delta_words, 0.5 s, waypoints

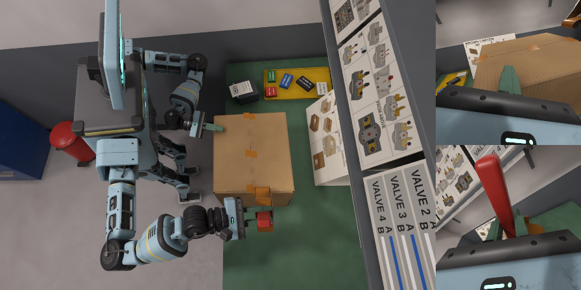R 37 810 132, 98 18 11, 3 41 -91, 22. L -124 1014 521, 97 10 -22, -24 35 -91, 0. Base. Camera 2171, -12 91 40, 99 13 0

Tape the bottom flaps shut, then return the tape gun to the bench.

R right 2 down 50 near 92 tipaway 14 close 22 L down 1 away 1 tipaway 0
